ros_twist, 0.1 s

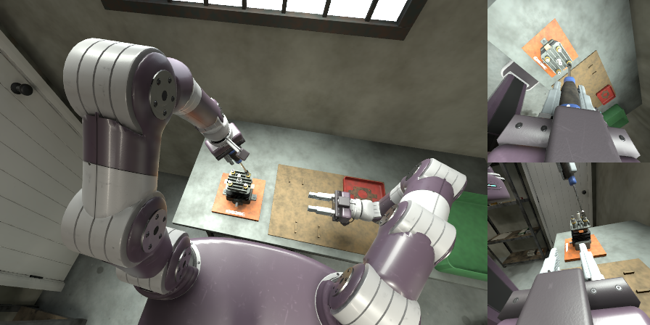R 373 -152 979, 0 100 -8, 100 0 1, 40. L 406 125 1131, 21 -22 -95, 66 -69 30, 31. Base. Camera 12 14 1718, 54 11 -84, 21 -98 0

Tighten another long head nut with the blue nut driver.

right_twist: {linear: {x: 0.000, y: 0.000, z: 0.000}, angular: {x: 0.00, y: 0.00, z: 0.00}}
right_gripper: {position: 0.040}
left_twist: {linear: {x: 0.003, y: -0.011, z: 0.000}, angular: {x: 0.00, y: 0.00, z: 0.00}}
left_gripper: {position: 0.000}
cmd_vel: {linear: {x: 0.000, y: 0.000}, angular: {z: 0.00}}
